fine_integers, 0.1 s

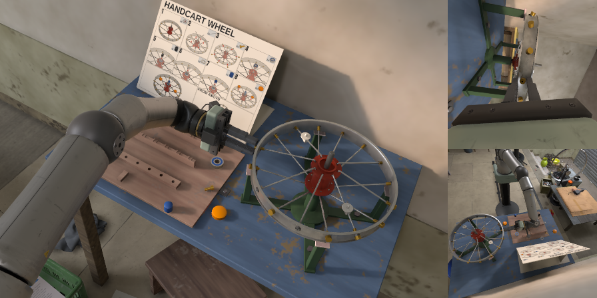R 723 -108 128, 3 -100 0, 24 1 97, 19. Camera 37 -334 916, 61 26 -75, 48 -87 9
72296,-10812,12805,15593,2170,-1639,1887

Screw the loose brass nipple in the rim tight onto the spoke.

72323,-11054,12818,15332,3606,-3091,1887
